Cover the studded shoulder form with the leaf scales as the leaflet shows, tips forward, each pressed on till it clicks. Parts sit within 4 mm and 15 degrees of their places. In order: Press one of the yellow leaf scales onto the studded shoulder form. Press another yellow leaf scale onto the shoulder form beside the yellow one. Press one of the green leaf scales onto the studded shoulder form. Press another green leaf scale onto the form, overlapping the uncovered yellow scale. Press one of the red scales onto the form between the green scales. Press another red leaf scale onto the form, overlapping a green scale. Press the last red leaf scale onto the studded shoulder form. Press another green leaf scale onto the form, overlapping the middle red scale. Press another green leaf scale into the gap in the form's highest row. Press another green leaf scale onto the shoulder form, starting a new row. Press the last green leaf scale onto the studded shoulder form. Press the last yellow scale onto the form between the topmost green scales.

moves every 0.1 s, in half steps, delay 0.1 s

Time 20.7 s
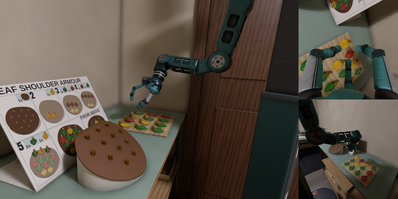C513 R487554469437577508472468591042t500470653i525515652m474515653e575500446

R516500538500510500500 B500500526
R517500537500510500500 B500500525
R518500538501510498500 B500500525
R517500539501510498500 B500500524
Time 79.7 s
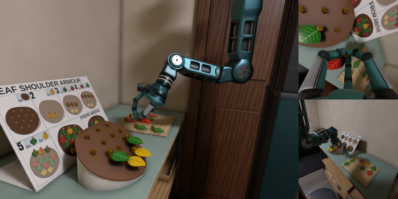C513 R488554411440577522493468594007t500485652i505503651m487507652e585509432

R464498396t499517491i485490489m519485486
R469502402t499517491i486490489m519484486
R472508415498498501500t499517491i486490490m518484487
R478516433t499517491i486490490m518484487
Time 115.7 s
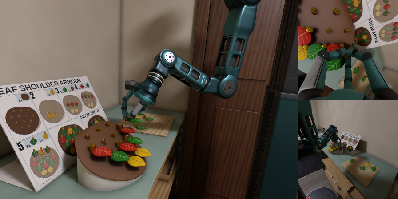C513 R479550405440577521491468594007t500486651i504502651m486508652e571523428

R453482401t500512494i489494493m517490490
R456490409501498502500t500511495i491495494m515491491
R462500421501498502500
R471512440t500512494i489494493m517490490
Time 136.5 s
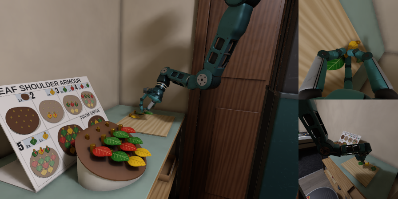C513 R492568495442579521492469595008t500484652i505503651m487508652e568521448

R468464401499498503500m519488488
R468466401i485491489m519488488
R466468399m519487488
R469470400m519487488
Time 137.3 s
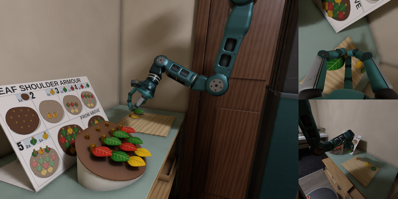C513 R479555453441578521492468594007t500485652i505503651m487507652e571523435

R468476398499498503500m518487488
R468476398m518487488
R468476398499500503500m518486487
R467478396499500503500m518486487
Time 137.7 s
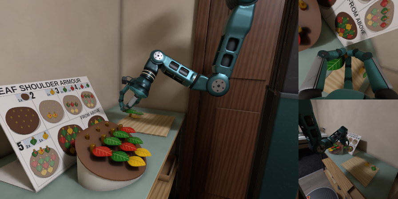C513 R472549430439577521492467594007t500485652i505503651m487507652e567522432

R467480396499498503500m518486487
R467480396m518486488
R467480396499498503500i486492491m518486488
R467482396m518486488
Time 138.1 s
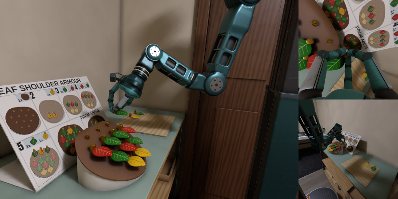C513 R466546411438576521492467594007t500485652i505503651m487507652e559520426

R467486396m518486487
R468488398t499516491m518486487
R471494406501498502500t499516491m518486487
R475502418t499516491m518485487
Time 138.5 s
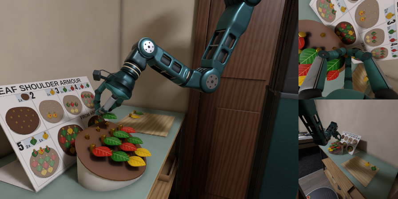C513 R459543390438575521492467594007t500485652i505503651m487507652e550516417

R481512438m518485487
R488518458m518485487
R494522477498498501500m518485487
R497518492i487491490m518485487
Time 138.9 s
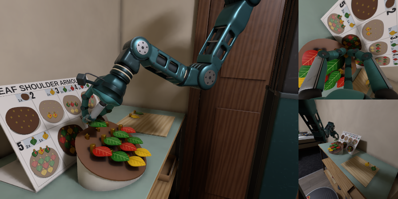C513 R455546377437574521492466594007t500485652i505503651m487507652e547513412

Rm518485487
R501504502t499516492m517485488
Rt499516492i487492491m517485488
Rt499516491i487492491m517485487
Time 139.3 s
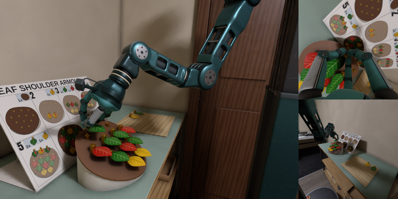C513 R455548377437574521491466594007t500485652i505503651m487507652e547514412

Rt499516491i487492491m517485487
Rt499516491i487492491m517484487
Rt499516491i487492491m517484487
Rt499516491i488492491m517484487
R500500500t499516491i488492491m517484487
R498510501t499516491i488492491m517484487
R497520499t499516491i488492491m517484487
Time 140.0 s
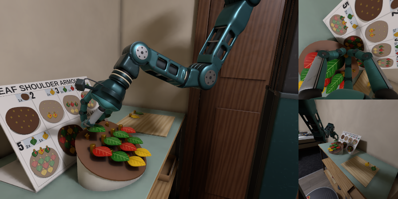C513 R455548377437574521491466594007t500485651i505503651m487507652e547514412

R498522501t499516491i488492492m517484487
R500518500t499516491i488492492m517484487
R500514500t499516491i488492492m518484487
R500516500t499516491i488492492m518484487
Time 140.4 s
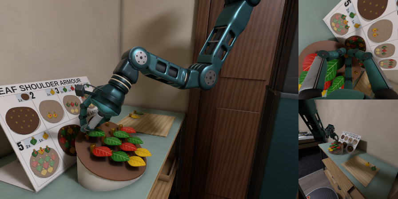C513 R455552377437574521491466594007t500485651i505503651m487507652e547514413

R503520501t499516491i488492492m518484487
R504528502t499516492i488492492m518484487
R504536502t499516492i488492492m517484487
R505544504t499516492i488492492m517484488
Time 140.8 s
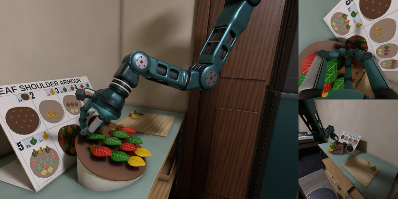C513 R455554377435573520492467594007t500485651i505503651m487507651e548514413

R505544504t500514493i482490487
R504540502
R503528501
R501514502
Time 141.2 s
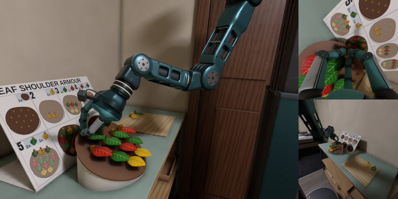C513 R455554377434573520492467594007t500485651i505503651m487507651e548514413

R500502500
R500496500
R500494500
Rt500515493i484491489
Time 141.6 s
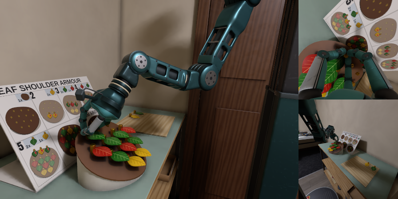C513 R455553377437575521491466594007t500485651i504502650m487507652e548514413

Rt500510495i490494493m514492492
Rt500512494i489494492m516491490
Rt500510496i491495494m513492493
R502498499t500504499i497498498m505497498
R502500499t500499500i501500500m499500500
Ri501501500
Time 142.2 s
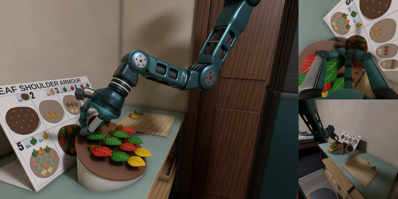C513 R455553377436574521491467594009t500483652i505503651m485508653e548514413

R500498500t500498499i502501500m499501499
R501488502t500498499i502501500m499501499
R501478504t500494500i507504501m496503500
R503468515500502500500t500489500i517510501m490506500
R506464533500504500500t500489501i518510502
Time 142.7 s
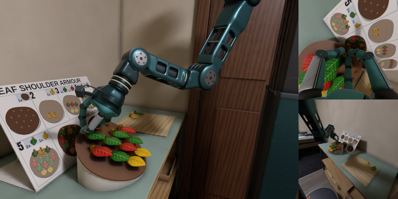C513 R455550378437574521491466594018t500478652i509505651m483510652e547514413

R509470559500506500500t500494500
R514482583500506500500i507504501
R516494603500508500500
R517500612500508500500
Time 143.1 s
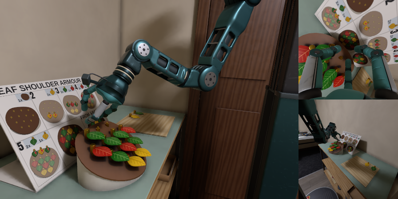C513 R458545394437574523496467594042t500470652i525514653m475515652e551517420

R518506614500510500500t500500501
R517510612500510500500
R519514611502510499500
R517514612502510499500
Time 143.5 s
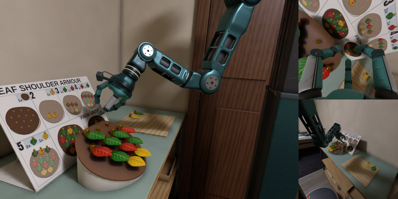C513 R461546417439575527501467594042t500470653i525515653m475515652e558520428

R517514612502510499500
R517516612500510500500
R518516610501508502500
R519518611501508502500
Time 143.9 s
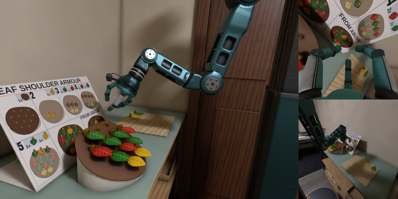C513 R465550440441575531507467594042t500470653i525515653m474515652e563522433

R517518612502510499500
R516520611502510499500
R516520611500510500500
R519522611500510500500
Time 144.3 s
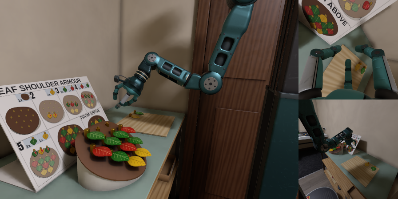C513 R469554463443574534513467594042t500470653i525515653m474515652e564522438

R517522612502510499500
R516522611502508499500
R516522611500508500500
R518524610500510500500
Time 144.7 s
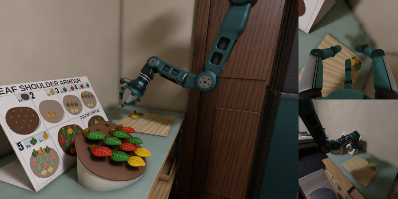C513 R472558484445575537518467593042t500470653i525515653m474515652e562520445

R518526610502510499500
R518526610502510499500
R518528610501510502500
R518530610500510500500
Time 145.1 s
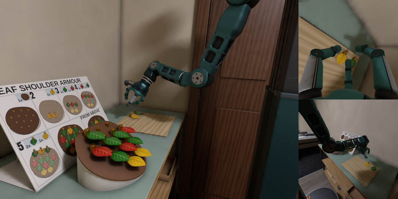C513 R476563506447575541524467591042t500470653i525515653m474515652e558517455

R516532601500508500500
R515534592502506499500
R512538570502506499500
R508538550
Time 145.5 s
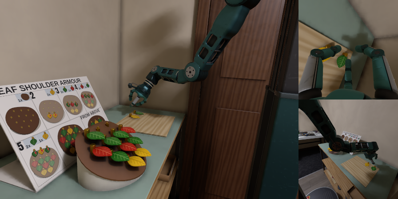C513 R479570527449574544528466590042t500470653i525515653m474515652e554510468

R504532527
R502522510500502500500
R500512500
hold
